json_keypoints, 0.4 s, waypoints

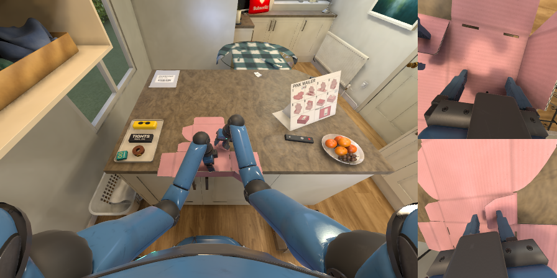R 633 -63 956, 16 28 -95, 7 -96 -27, 40. L 513 -20 928, 1 -24 -97, -100 -1 0, 88. Base. Head 0 52. Camera 102 1 1663, 62 0 -78, 0 -100 0
{"right": {"points": [614.1, -97.0, 1069.3, 631.5, -34.3, 964.1, 635.5, -92.2, 947.5]}, "left": {"points": [512.5, 8.9, 1044.0, 459.3, -21.2, 927.6, 566.9, -19.6, 927.8]}, "base": [0.0, 0.0, 0.000], "head": [0.001, 0.900]}

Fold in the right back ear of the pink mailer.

{"right": {"points": [615.6, -85.6, 1066.0, 634.1, -35.0, 955.0, 636.8, -91.5, 944.6]}, "left": {"points": [512.2, 8.7, 1030.3, 458.1, -21.4, 913.8, 567.7, -19.7, 914.0]}, "base": [-0.3, 0.4, 0.000]}
